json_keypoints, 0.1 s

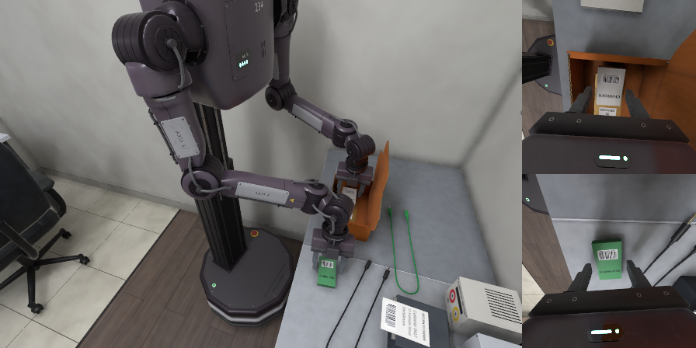R 446 -125 32, 7 -21 -97, 94 34 0, 64. L 402 173 62, -2 8 -100, 97 23 0, 62. Base. Camera 525 -538 753, -44 61 -66, 84 55 -5
{"right": {"points": [437.1, -99.7, 148.7, 406.4, -139.5, 31.9, 485.4, -110.7, 31.6]}, "left": {"points": [404.2, 163.1, 181.6, 441.7, 182.3, 62.1, 362.3, 163.6, 62.0]}, "base": [0.0, 0.0, 0.000]}

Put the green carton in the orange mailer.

{"right": {"points": [436.9, -99.9, 134.9, 407.8, -139.0, 18.0, 484.1, -111.2, 17.9]}, "left": {"points": [382.8, 181.0, 217.0, 427.4, 201.0, 100.0, 349.7, 176.7, 94.7]}, "base": [-0.2, 0.0, 0.000]}
